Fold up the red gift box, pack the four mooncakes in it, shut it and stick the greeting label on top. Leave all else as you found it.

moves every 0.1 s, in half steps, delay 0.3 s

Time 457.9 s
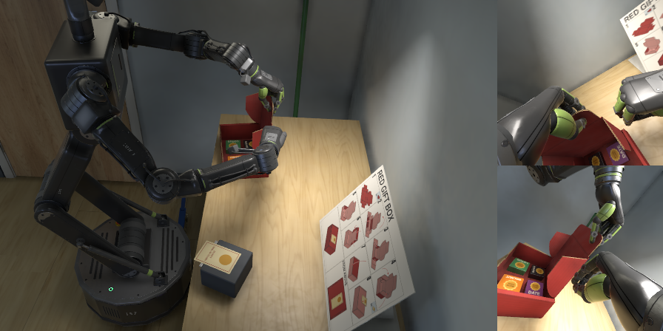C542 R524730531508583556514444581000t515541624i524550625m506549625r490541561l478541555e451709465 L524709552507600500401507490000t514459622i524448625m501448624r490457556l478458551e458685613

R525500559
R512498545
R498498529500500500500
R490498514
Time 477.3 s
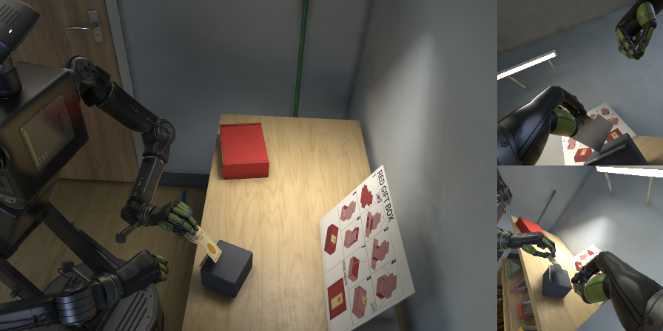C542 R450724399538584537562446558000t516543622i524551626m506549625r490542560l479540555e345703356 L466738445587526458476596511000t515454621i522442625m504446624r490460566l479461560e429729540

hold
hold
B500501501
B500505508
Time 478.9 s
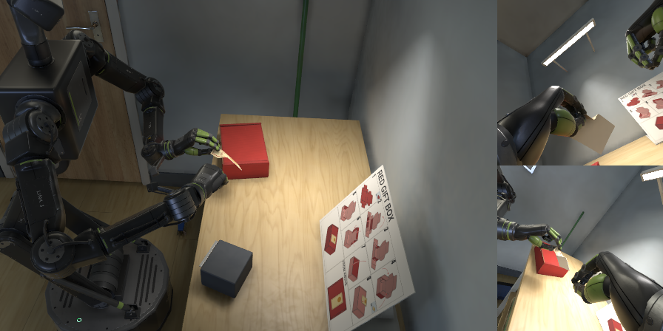C542 R480724480521585549535447577000t516543622i524551626m506549625r490542560l479540555e396703396 L478730528596526494474597501000t515454621i522442625m504446624r490460566l479461560e411726601

B500513519
hold
hold
hold
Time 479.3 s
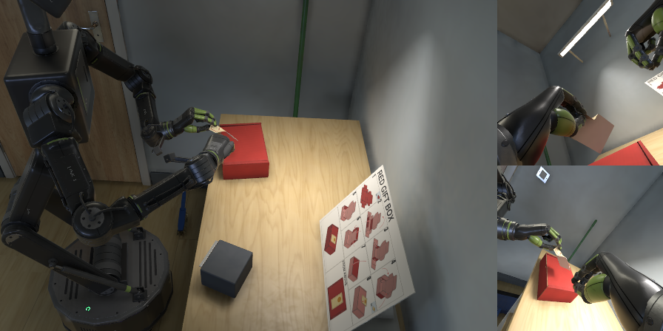C542 R482723510515585551525447581000t516543622i524551626m506549625r490542560l479540555e412703418 L474730557596526506474597498000t515454621i522442625m504446624r490460566l479461560e397726622

hold
hold
Rt501501500
hold
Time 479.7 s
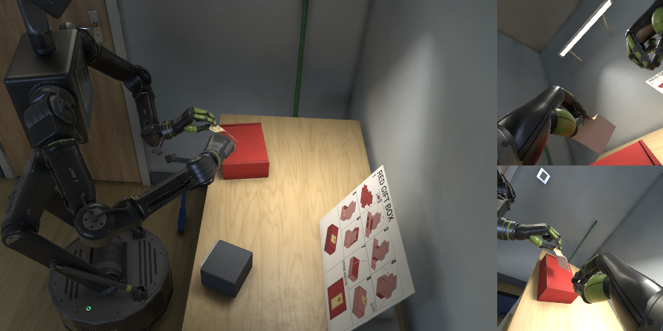C542 R482724509515584552525446581000t516543622i524551626m506549625r490542560l479540555e413703419 L474730556596526507474597498000t515454621i522442625m504446624r490460566l479461560e396726623

hold
hold
hold
R520508531498502499500 L533506507518502501500
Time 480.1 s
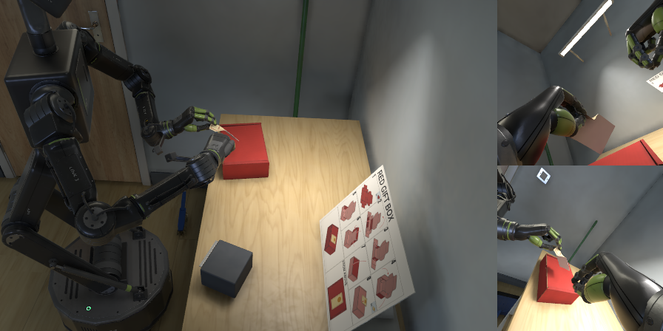C542 R482723510515584551525446581000t516543623i524551626m506549625r490542560l479540555e413703419 L474730557596526507474597498000t515454621i522442625m504446624r490460566l479461560e396726624

R545518560496504501500 L569512513537504502500
R564526584495506503500 L583514517543506502500
R572532593494508500500 L575514515541506501500e538462504
R573532595494510500500 L547508509527504501500
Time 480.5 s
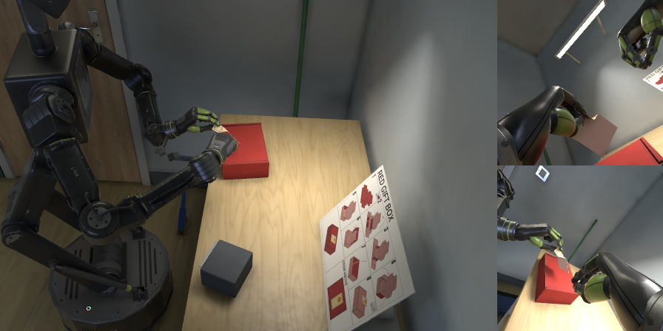C542 R487726515515585550526448581000t516543623i524551626m506549625r490542560l479540555e418706425 L482732558596526509473596511000t515454621i522442625m504446624r490460566l479461560e399723624

R569528588494510500500 L518500503512502501500
R551520570494506498500 L501498502
R534514549496504499500
R518506526
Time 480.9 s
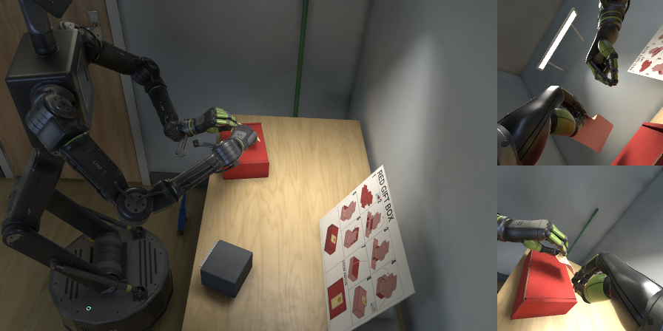C542 R502733533516587546531451582000t516543623i524551626m506549625r490542560l479540555e430710440 L493734560596525512473591531000t515454621i522442625m504446624r490460566l479461560e404718625

hold
R498498499
hold
hold
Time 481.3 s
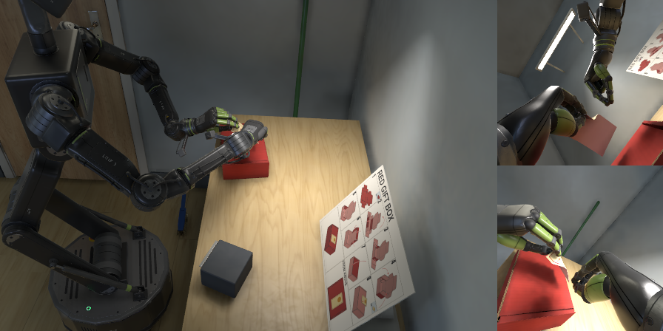C542 R509735541517588543533453582000t516543623i524551626m506549625r490542560l479540555e437710453 L493734561596525512473591532000t515454621i522442625m504446624r490460566l479461560e404718625

hold
R498500506 L505506504
R499502512t500501500 L511516505
R497502518 L511522505
R497502518 L507522506
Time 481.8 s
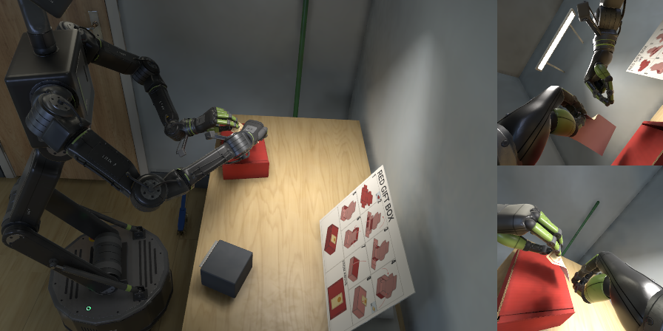C542 R509735541518588544533453582000t516543623i524551626m506549625r490542560l479540555e437710453 L493734561596525512473591532000t515454621i522442625m504446624r490460566l479461560e404718625

R497502518 L499522502
R497502520 L492522500
R498502520 L484524500
R498504520 L480526498
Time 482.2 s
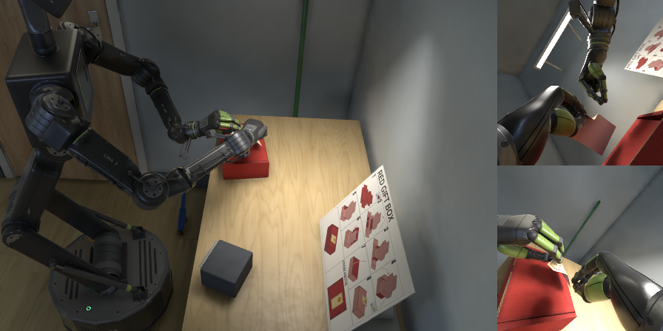C542 R509737544517588544533453582000t516543623i524551626m506549625r490542560l479540555e437711455 L496738562596525512473591532000t515454621i522442625m504446624r490460566l479461560e404719623

R495508526 L478530498
R495514532 L480532498
R494520536e507502527 L484528500
R493522540 L488522499
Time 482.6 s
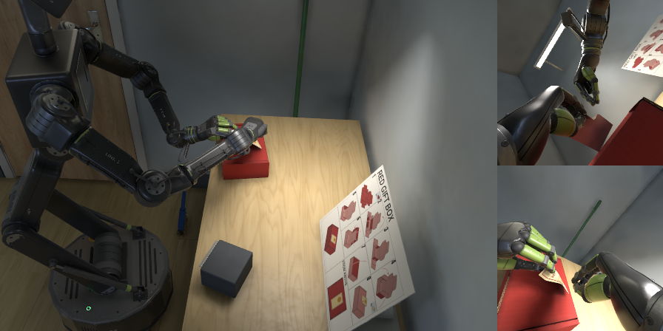C542 R510738549518588544533453582000t516543623i524551626m506549625r490542560l479540555e438711459 L493744561596525512473591532000t515454621i522442625m504446624r490460566l479461560e403722621

R495518534 L492514500
R493512525 L494508500
R495506511
L498500499
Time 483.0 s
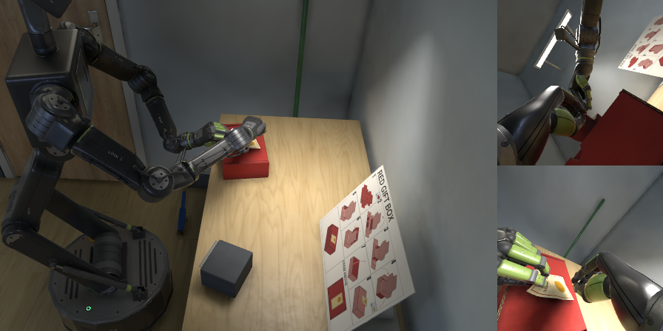C542 R509743557517588544533453582000t516543623i524551626m506549625r490542560l479540555e439713466 L490751561596525512473591532000t515454621i522442625m504446624r490460566l479461560e400725619

hold
R498496499
hold
hold
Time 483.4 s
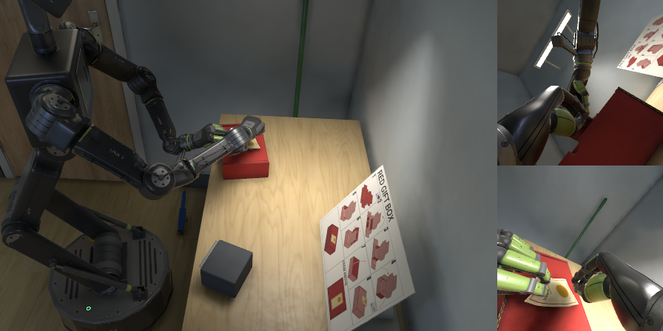C542 R509744559518588543533453582000t516543623i524551626m506549625r490542560l479540555e439713467 L490752561596525512473591532000t515454621i522442625m504446624r490460566l479461560e400725619

hold
R498496499 L499496502
hold
L498496499
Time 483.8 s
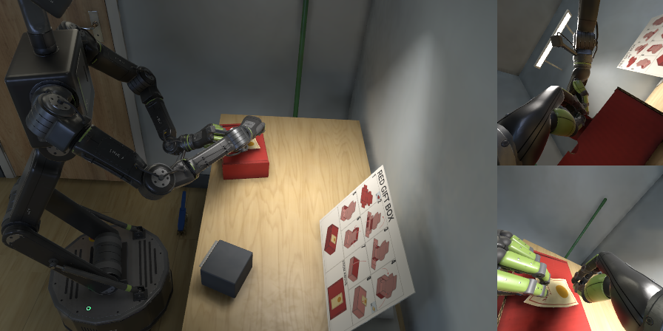C542 R509744559518588544533453582000t516543623i524551626m506549625r490542560l479540555e439713467 L490752561596525512473591532000t515454621i522442625m504446624r490460566l479461560e400725619

hold
hold
L498494501501504498500
L499492502501508498500
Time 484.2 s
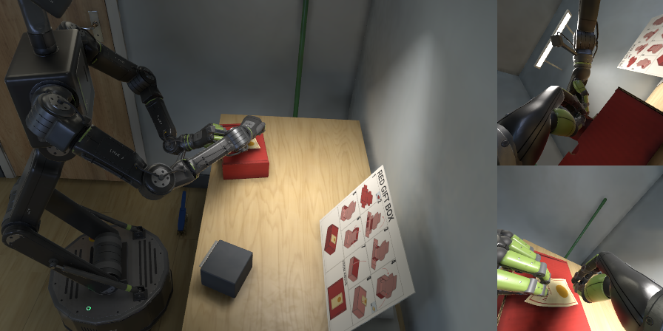C542 R509744559518588544533453582000t516543623i524551626m506549625r490542560l479540555e439713467 L490752561596525512473591532000t515454621i522442625m504446624r490460566l479461560e400725619

L501490502500510500500
L499492502499512502500e510482515
L497494503500512500500
L497498503500510500500
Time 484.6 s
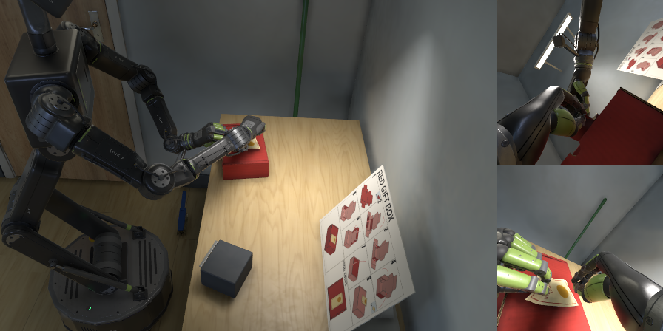C542 R509744559518588544533453582000t516543623i524551626m506549625r490542560l479540555e439713467 L490751561597524508475591533000t515454621i522442625m504446624r490460566l479461560e401724620

L498502501500508500500
L498506499500506500500
L496506499
L496504499
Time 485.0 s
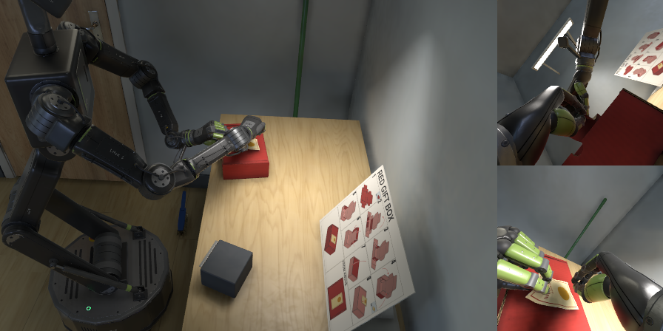C542 R509744559518588544533453582000t516543623i524551626m506549625r490542560l479540555e439713467 L490751561597525500477591535000t515454621i522442625m504446624r490460566l479461560e402721624

hold
hold
hold
R496508505
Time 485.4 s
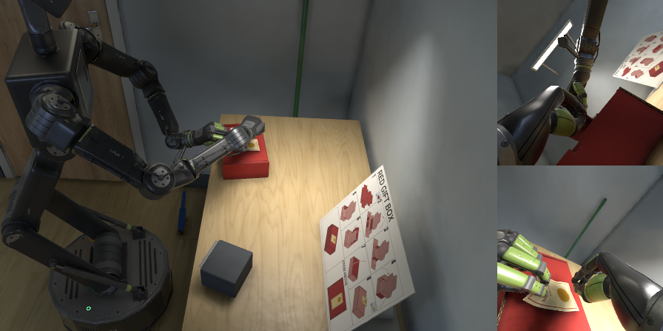C542 R509744559518588544533453582000t516543623i524551626m506549625r490542560l479540555e439713467 L490752561597525499477591535000t515454621i522442625m504446624r490460566l479461560e402721624

R497522510
R496530513
R494530513
R496528507
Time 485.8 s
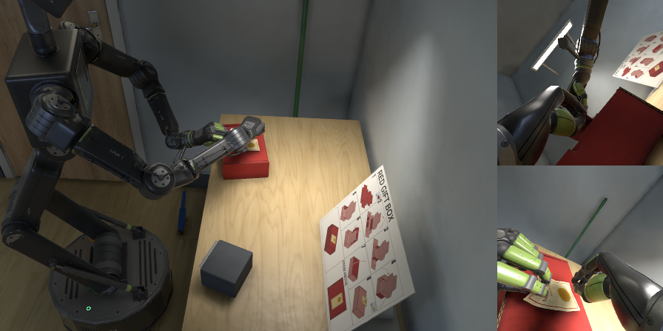C542 R509747560518588543533453582000t516543623i524551626m506549625r490542560l479540555e439714468 L490752561597525499477591535000t515454621i522442625m504446624r490460566l479461560e402721623

R497524503
R498520501500502500500
R496518501
R496514499
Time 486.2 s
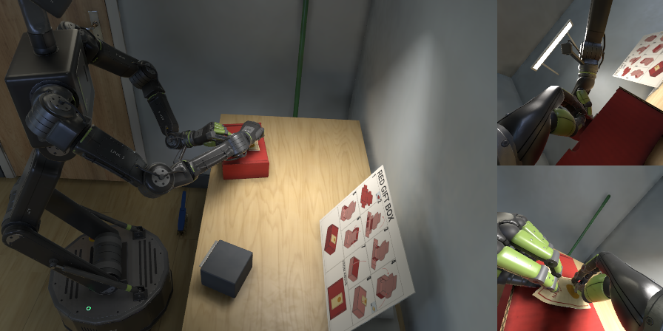C542 R508753562518588543533453582000t516543623i524551626m506549625r490542560l479540555e438717471 L490752561597525499477591535000t515454621i522442625m504446624r490460566l479461560e402721623

R496514499t501510496i498492497m500494497
R498514499i497489496
Rt500503499i498491497m500496498
Rt500504499i498495498
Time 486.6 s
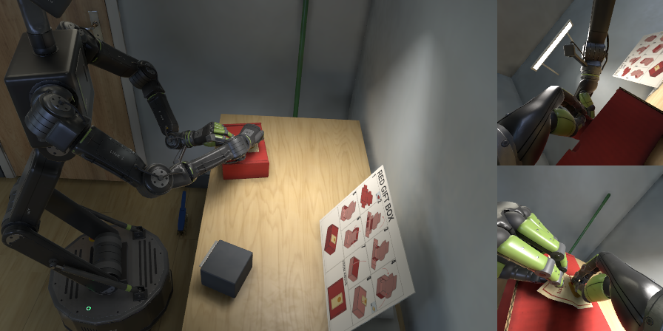C542 R508755562518588544533452581000t516545622i525552626m506550625r490542560l479540555e437718473 L490752561597525499477591535000t515454622i522443625m504446624r490460566l479461560e402721623

Rt500506498i497494497m500496498
Rt500507498 Lt498510502i500494500m500493500
Rt500508498i497492497m499495498 Lt498517502
Rt500509497m499494497 Li499494500m501493499
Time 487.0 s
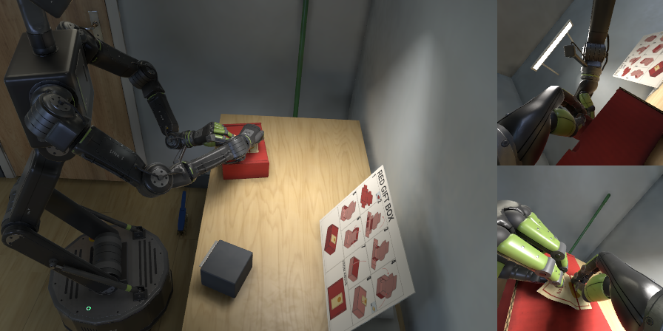C542 R508755563518588544533452581000t517546622i525551626m506549624r490542560l479540555e437718473 L490752561597525499477591535000t515454622i522443625m504445624r490460566l479461560e402721623

Rt500509496i497490496 Lt497517501i499494500m501493499
Rt501510496i496490496m500493497 Lt497517500i500493500m500493499
Rt501511495i496490496m500492496r500500499 Lt497514501i501492500m500491501
Rt501512494i496489495m499492496l500500499 Lt497509502i501491500m500490501
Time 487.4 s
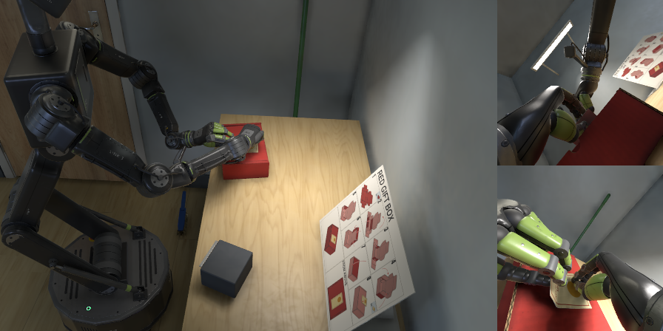C542 R508755563518588544533452581000t516547622i525552626m506549624r490542560l479540555e437718473 L490752561597524498478591535016t514468623i521436625m505437623r490460566l479461560e402721623

Rt501513494 Lt497503502i501490500m500490501
Rt501514494i496488495m498491496 Li501490500m500490500
Rt502515493i496488495m499491495r500500499 Li500491500m500491500
Rt502516492m500490495l500501499 Lt497505501
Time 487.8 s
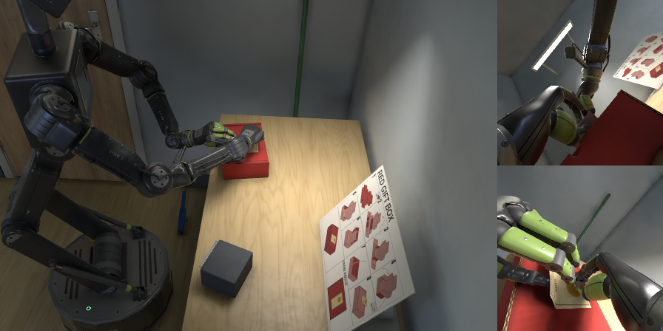C542 R509755563518588544533452581000t516547622i524552626m506549624r490542560l478540554e437718473 L490751561597525498478591535031t514473624i522427625m505427624r490460566l479461560e402721623

Rt503516492i497486494 Li500497500
Rt503517492r499501499 Lt498505501
Rt503518491i496486494m501490495
Rt503519490m501489494r500501499l501500499 L499500504499496510500t499504501
